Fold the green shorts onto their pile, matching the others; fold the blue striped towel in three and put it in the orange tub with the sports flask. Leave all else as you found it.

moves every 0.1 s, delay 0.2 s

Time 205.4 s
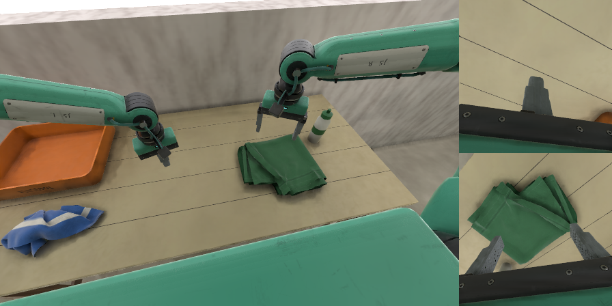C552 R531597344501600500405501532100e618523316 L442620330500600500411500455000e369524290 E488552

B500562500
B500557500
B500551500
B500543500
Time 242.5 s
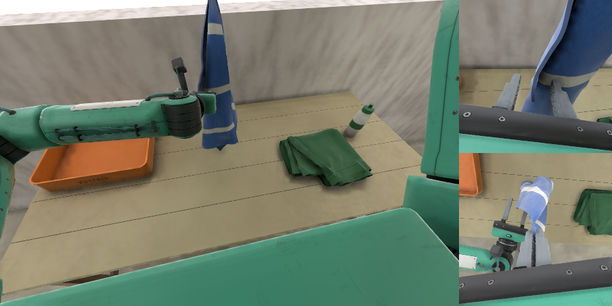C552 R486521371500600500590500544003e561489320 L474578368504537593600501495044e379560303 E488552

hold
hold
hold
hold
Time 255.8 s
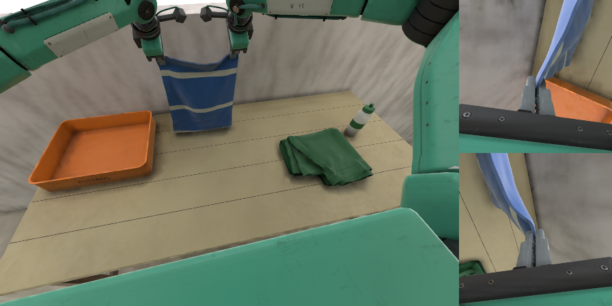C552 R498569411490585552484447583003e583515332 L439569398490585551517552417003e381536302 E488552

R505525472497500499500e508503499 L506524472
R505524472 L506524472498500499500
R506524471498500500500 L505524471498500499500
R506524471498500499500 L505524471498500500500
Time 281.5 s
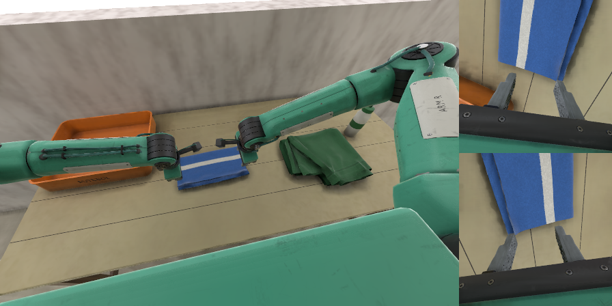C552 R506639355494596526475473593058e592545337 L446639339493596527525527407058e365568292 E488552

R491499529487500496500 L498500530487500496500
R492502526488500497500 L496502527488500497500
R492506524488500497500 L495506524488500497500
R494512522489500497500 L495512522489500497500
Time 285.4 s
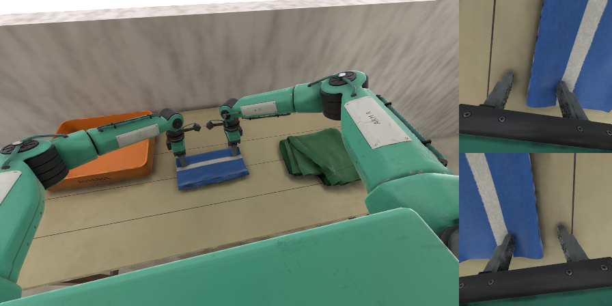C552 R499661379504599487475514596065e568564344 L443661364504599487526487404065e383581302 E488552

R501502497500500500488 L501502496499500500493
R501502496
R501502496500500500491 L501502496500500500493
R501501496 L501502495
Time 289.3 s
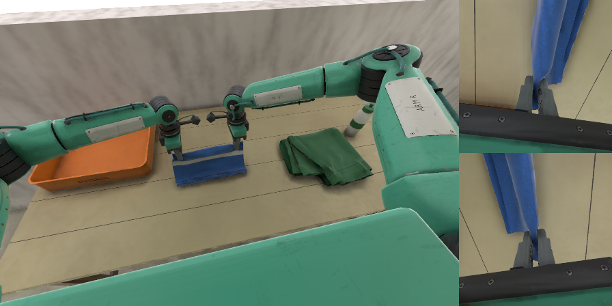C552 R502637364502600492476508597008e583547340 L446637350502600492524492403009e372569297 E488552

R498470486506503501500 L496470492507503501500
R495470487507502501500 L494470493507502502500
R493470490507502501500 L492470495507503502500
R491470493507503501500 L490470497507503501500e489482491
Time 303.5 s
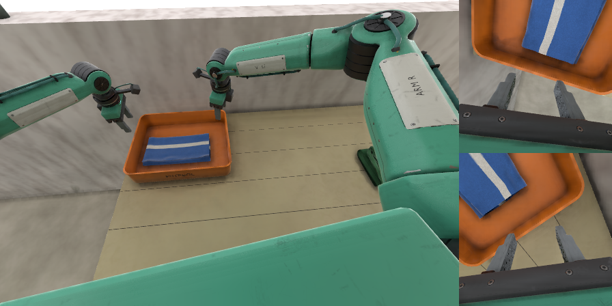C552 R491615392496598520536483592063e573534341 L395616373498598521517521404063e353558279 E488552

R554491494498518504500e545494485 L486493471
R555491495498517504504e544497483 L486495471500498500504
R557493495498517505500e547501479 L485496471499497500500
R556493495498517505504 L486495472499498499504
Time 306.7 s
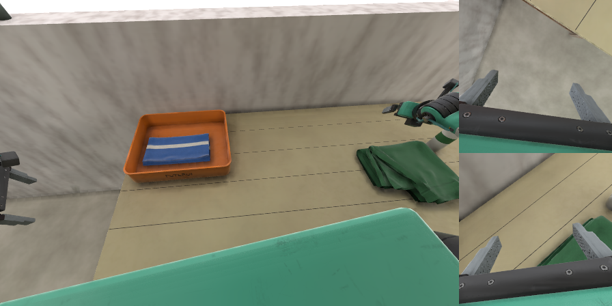C552 R669613383537565566587500451108e654564254 L360613295498598518542517411109e335554196 E488552

Re500498503
hold
hold
R500499498
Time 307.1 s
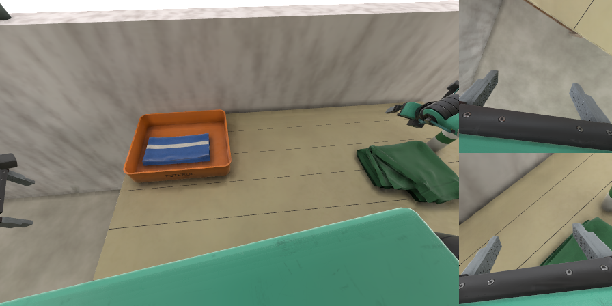C552 R670613383538564567587500450108e654563255 L360613294498598517543516411109e335554195 E488552

hold
L499500500
hold
hold
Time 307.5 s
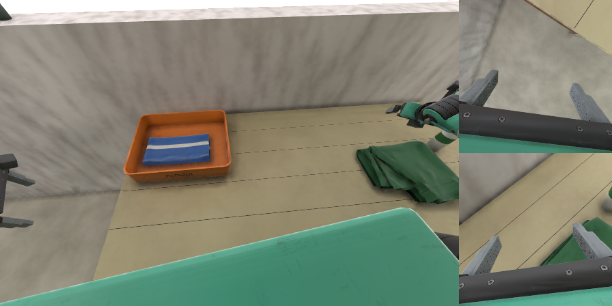C552 R670613383538564567587500450108e654563254 L359613295498598517543516411109e335554195 E488552

hold
B500497499
B499486495
B498471489
B497457484
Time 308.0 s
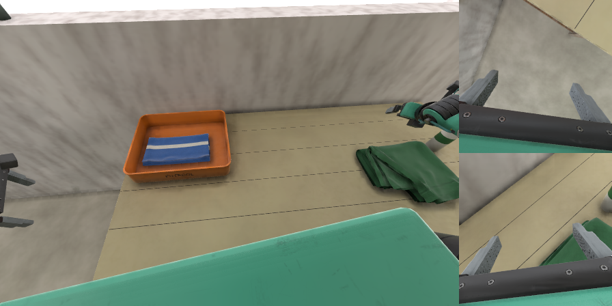C552 R671613383538564567587500450108e654563255 L360613295498598517543516411109e335554195 E488552

B496447481
B495441479
B495442479
B496447480
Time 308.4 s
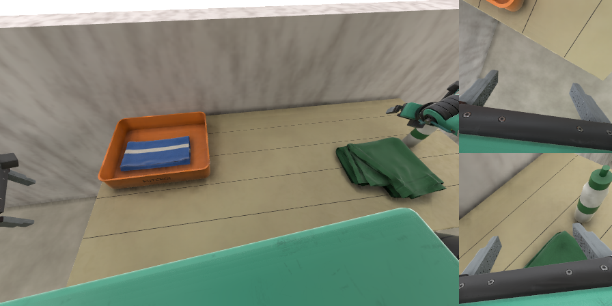C552 R671614383538564566587500450108e654563254 L360613295498598517543516411109e335554195 E488552

B497456483
B498469488
B499484494
hold
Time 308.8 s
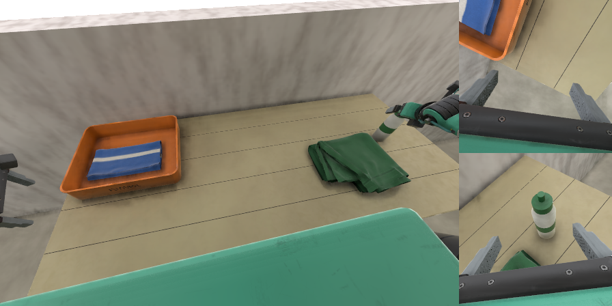C552 R670614383538564567587501450108e651563255 L359613295498598517543517411109e332554194 E488552

hold
hold
hold
hold
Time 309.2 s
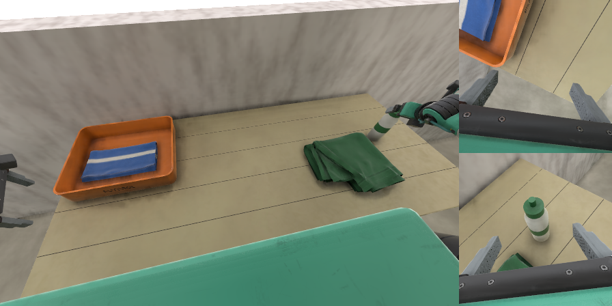C552 R670612383538564567587500450108e655563255 L359614295498598517543516411109e336554195 E488552

hold
hold
hold
R501504503
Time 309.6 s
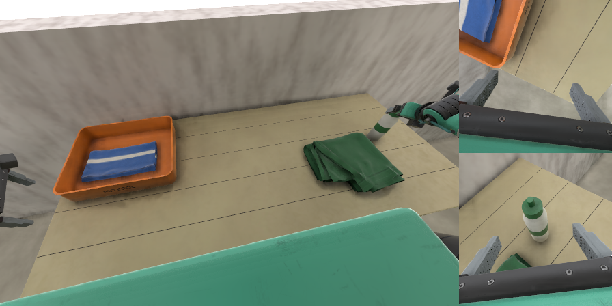C552 R670613383538564567587500450108e654563254 L359613295498598517543516411109e335554195 E488552

R504510508
R506515512
R507518515
R507519516
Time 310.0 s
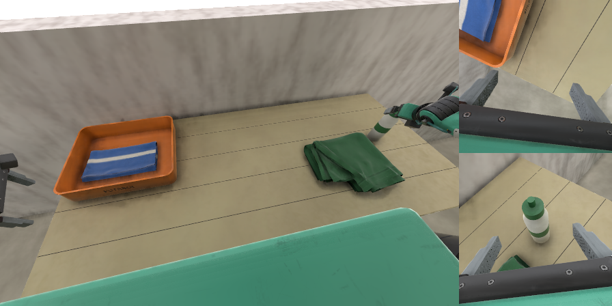C552 R671616385538564567587500450108e654562257 L359613295498598517543516411109e335554195 E488552

R507519516
R508518516
R509518516
R509517516e491498529 Le500499501
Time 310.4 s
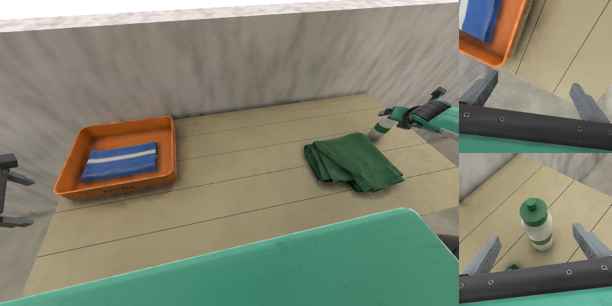C552 R675625393538564567587500450108e652557267 L359613295498598517543516411109e335554195 E488552

R509517517500501499500e490502529 Le500498501
R510517517
R510515517
R508512513500500500500
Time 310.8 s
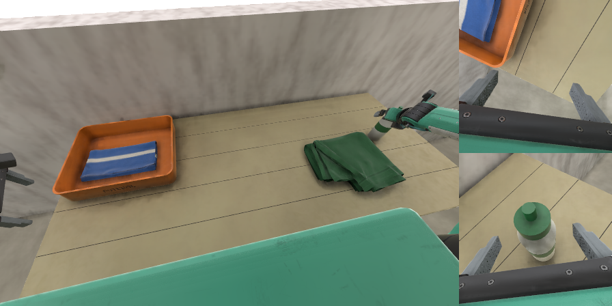C552 R679632400539564566586500450108e649555279 L359612294498598517543516411109e335553195 E488552

R505507508e493507514 Le499500501
R503502503
hold
hold
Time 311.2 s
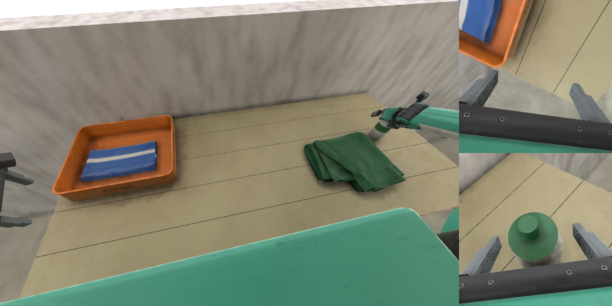C552 R682637406539564566586500450108e645556289 L359612294498598517543516411109e335553195 E488552

hold
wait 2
R499499499
R499500499
hold
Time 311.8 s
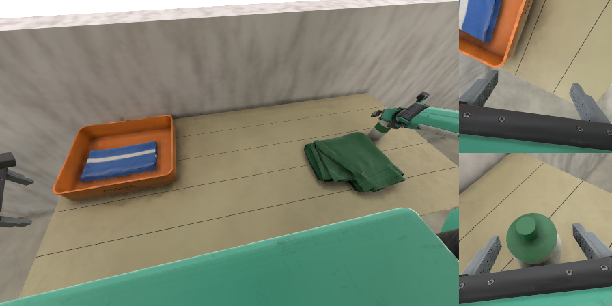C552 R682637406539564566586500450108e645557289 L359612294498598517543516411109e335553195 E488552

hold
hold
R500498499500500500494
hold
R500499499500500500494
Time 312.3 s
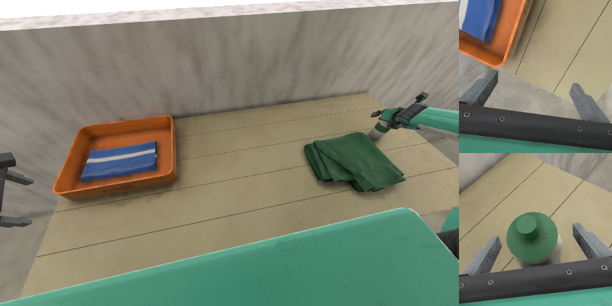C552 R682637406539564566586500450108e644557289 L359612294498598517543516411109e335553195 E488552

hold
R499499499500500500494
hold
R500498499500500500494
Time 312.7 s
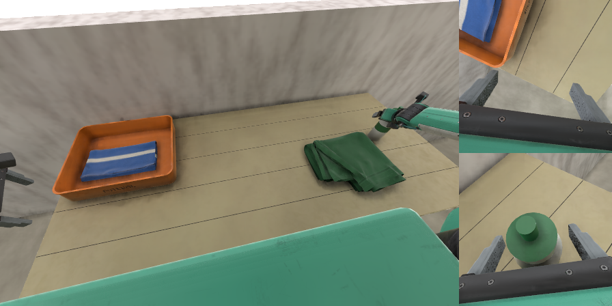C552 R682637406539564566586500450096e644557289 L359612294498598517543516411109e335553195 E488552

R500498499
R500498499500500500494
hold
R500499499500500500494
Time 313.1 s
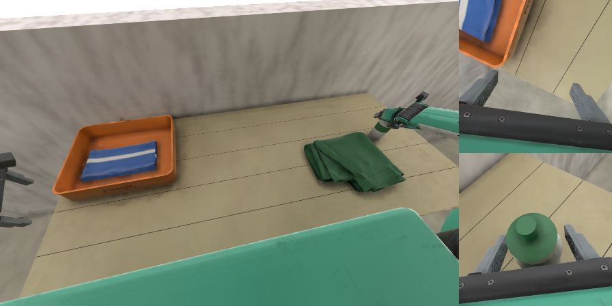C552 R682637406539564566586500450078e644557289 L359612294498598517543516411109e335553195 E488552

hold
R499499499501500500494
hold
R500498499500500500494
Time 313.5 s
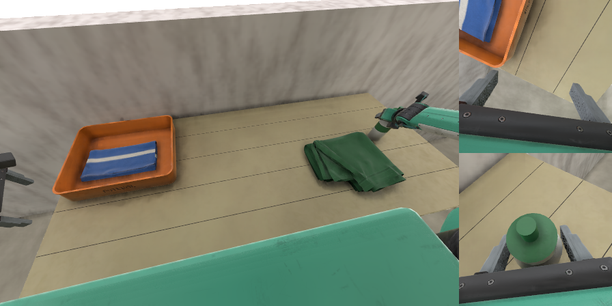C552 R682637406539564566586500450072e644557289 L359612294498598517543516411109e335553195 E488552

hold
R499499499500500500494
hold
R500499498500500500494
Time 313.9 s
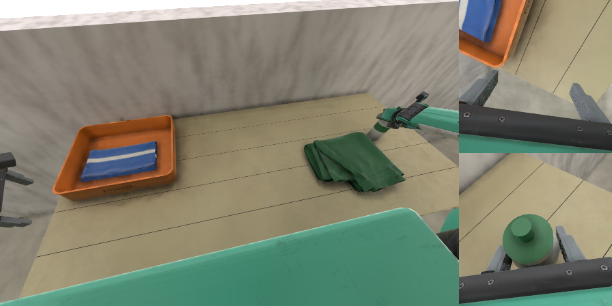C552 R682637406539564566586500450057e644557289 L359612294498598517543516411109e335553195 E488552

hold
R500499499
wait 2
R499485499
R498470499
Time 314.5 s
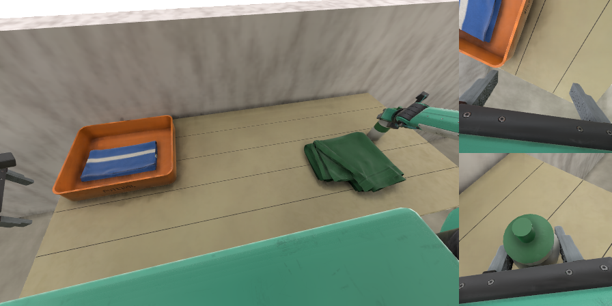C552 R682637406539564566586500450057e644557289 L359612294498598517543516411109e335553195 E488552

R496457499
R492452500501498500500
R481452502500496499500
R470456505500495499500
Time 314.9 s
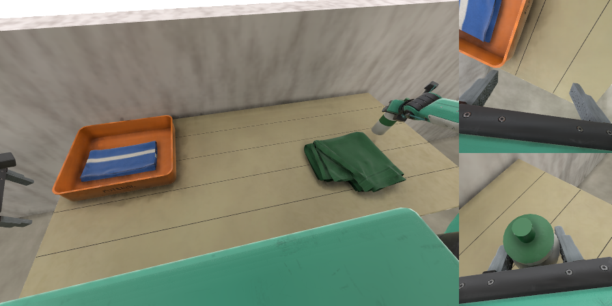C552 R681624406538564566586500450057e647555285 L359612294498598517543516411109e335553195 E488552

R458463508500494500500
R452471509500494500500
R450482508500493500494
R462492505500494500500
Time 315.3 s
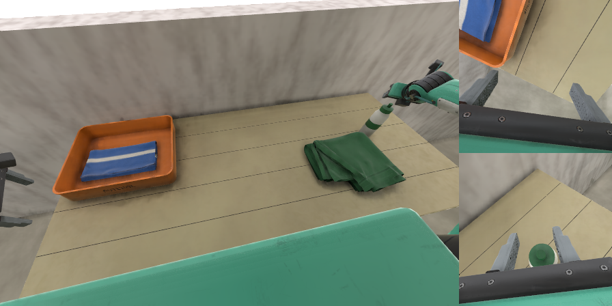C552 R667608409533564569590500457051e649554279 L359612295498598517543516411109e335553195 E488552

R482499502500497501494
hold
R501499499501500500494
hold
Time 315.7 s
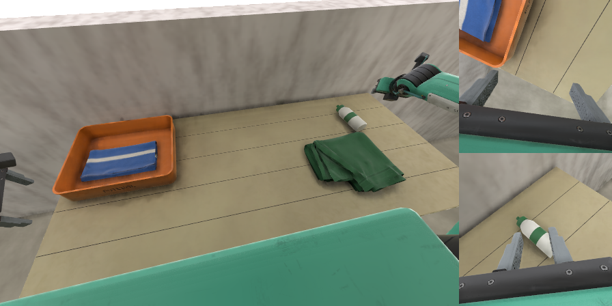C552 R654605411529564571593500462039e648553281 L360612294498598517543516411109e335553195 E488552

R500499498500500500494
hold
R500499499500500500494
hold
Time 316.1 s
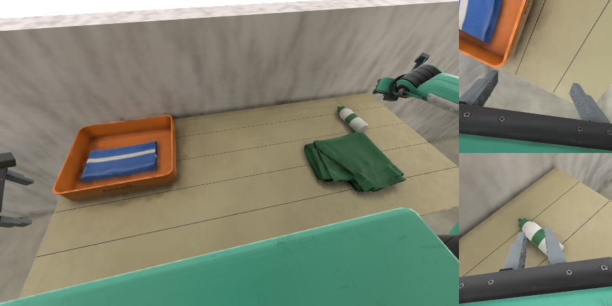C552 R655605411529564571593500462027e648553280 L359612294498598517543516411109e335553195 E488552

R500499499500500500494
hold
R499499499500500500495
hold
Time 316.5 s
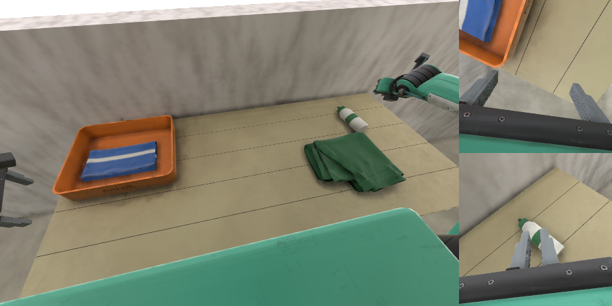C552 R655605411529564571593500462015e648553280 L359612294498598517543516411109e335553195 E488552

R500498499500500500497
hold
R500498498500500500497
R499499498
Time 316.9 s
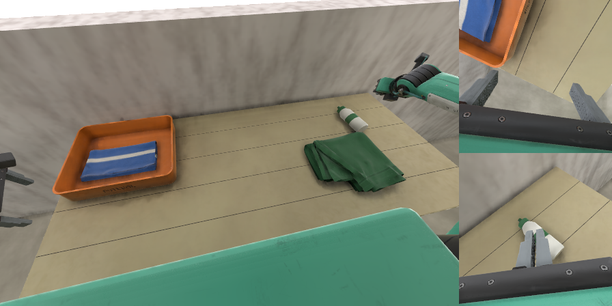C552 R655605411529564571593500462003e648553281 L359612294498598517543516411109e335553195 E488552

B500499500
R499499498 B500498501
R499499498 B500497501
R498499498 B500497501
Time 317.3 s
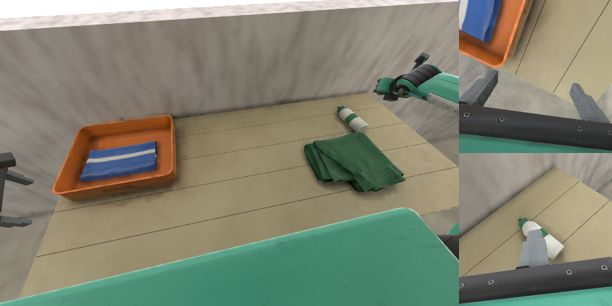C552 R654605411529564571593500462000e649553280 L360612295498598517543516411109e335553195 E488552

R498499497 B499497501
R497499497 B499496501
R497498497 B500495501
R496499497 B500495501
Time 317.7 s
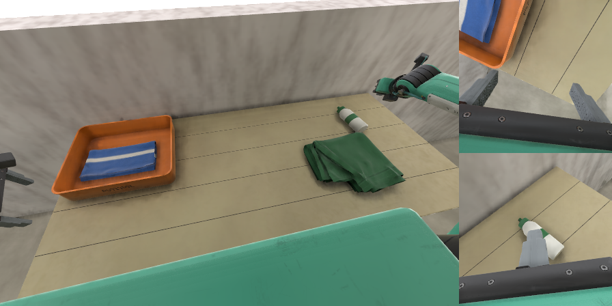C552 R654605410529564571593500462000e649553280 L360612294498598517543516411109e335553195 E488552

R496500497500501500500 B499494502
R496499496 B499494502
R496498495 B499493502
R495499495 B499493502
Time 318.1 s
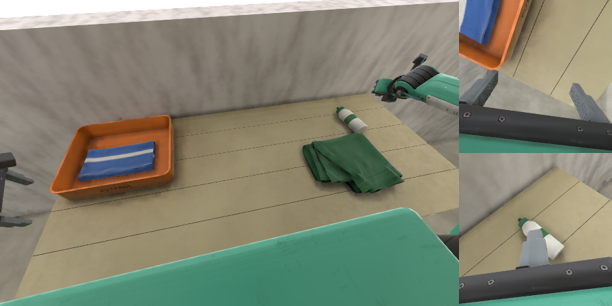C552 R652605409530564571592500462000e649553279 L360612294498598517543516411109e335553195 E488552

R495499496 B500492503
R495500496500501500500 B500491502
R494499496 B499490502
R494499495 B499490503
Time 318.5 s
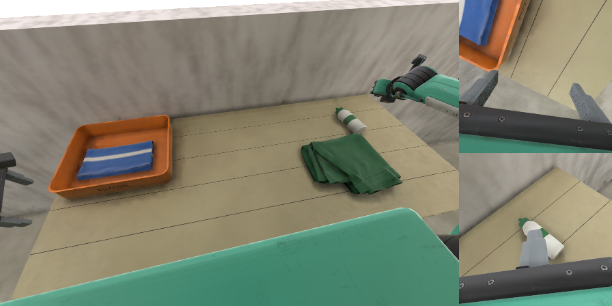C552 R650605408530564571592500461000e649554278 L359612295498598517543516411109e335553195 E488552

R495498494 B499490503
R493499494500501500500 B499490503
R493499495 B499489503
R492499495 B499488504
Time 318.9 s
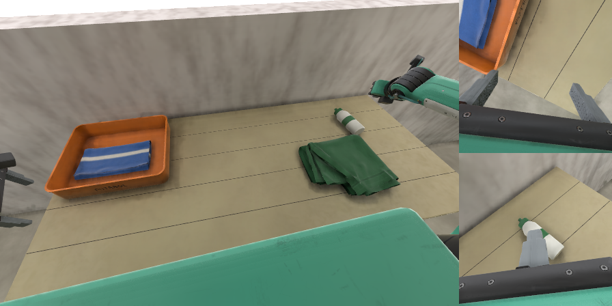C552 R648605406530564570592500461000e649554277 L359612294498598517543516411109e335553195 E488552

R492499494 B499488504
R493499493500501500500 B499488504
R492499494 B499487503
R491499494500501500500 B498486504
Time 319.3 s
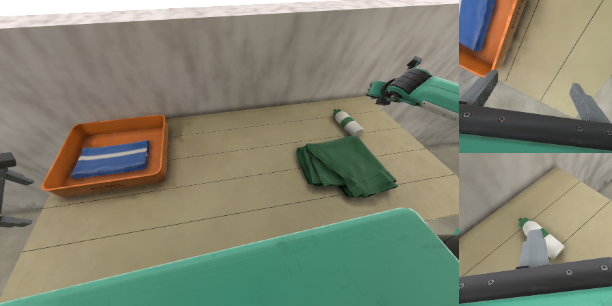C552 R644605404531564570592500460000e649554276 L359612295498598517543516411109e335553195 E488552

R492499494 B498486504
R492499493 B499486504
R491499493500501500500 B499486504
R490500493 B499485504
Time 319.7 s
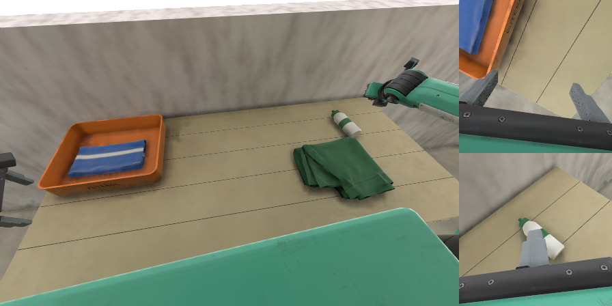C552 R640605402532564570591499459000e650554276 L359612295498598517543516411109e335553195 E488552

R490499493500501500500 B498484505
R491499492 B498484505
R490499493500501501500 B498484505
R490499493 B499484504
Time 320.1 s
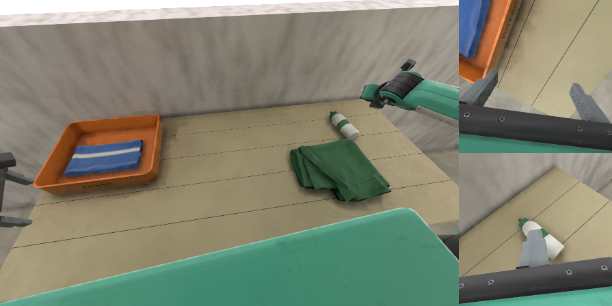C552 R636605399533564569590499457000e650554275 L360612294498598517543516411109e335553195 E488552

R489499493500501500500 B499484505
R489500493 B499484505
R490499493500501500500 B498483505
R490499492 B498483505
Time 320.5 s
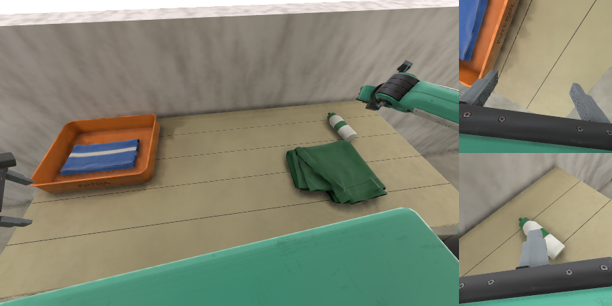C552 R632605397534564569590500456000e650555274 L359612295498598517543516411109e334553195 E488552

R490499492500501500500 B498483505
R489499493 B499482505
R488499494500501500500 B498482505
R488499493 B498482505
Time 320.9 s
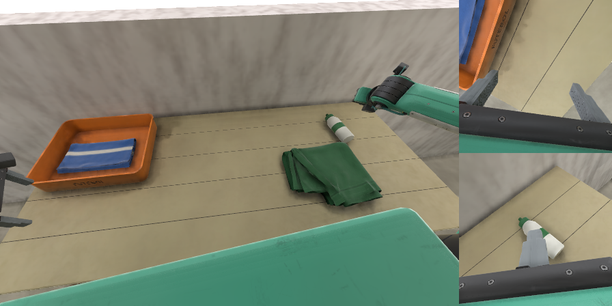C552 R628605394535564568589500455000e650555274 L359612295498598517543516411109e334553195 E488552

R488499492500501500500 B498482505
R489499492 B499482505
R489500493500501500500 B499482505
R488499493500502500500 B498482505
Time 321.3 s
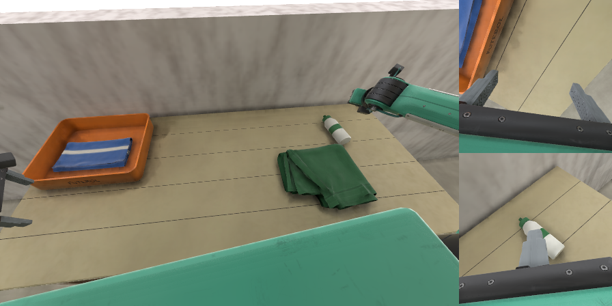C552 R623605391536564568589500454000e650555274 L359612295498598517543516411109e334553195 E488552

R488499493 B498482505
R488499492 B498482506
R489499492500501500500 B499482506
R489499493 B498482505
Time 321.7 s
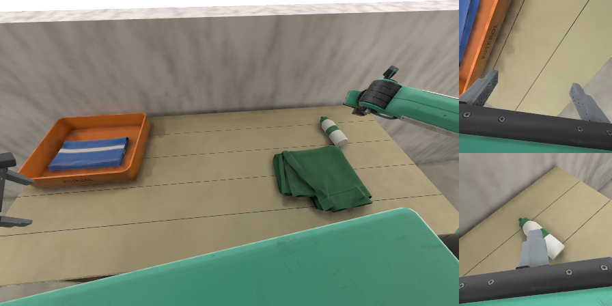C552 R617605388537564567588500452000e650554276 L360612295498598517543516411109e335553195 E488552

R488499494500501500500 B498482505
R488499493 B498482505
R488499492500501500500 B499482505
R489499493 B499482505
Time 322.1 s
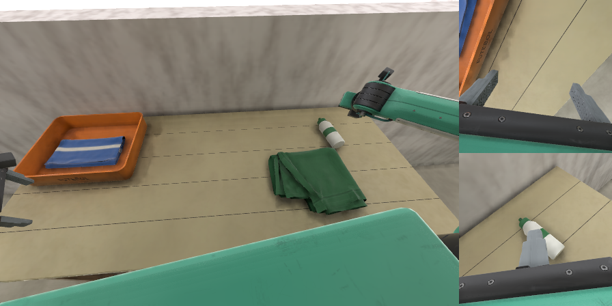C552 R612605386538564567587500451000e649554278 L359612295498598517543516411109e335553195 E488552

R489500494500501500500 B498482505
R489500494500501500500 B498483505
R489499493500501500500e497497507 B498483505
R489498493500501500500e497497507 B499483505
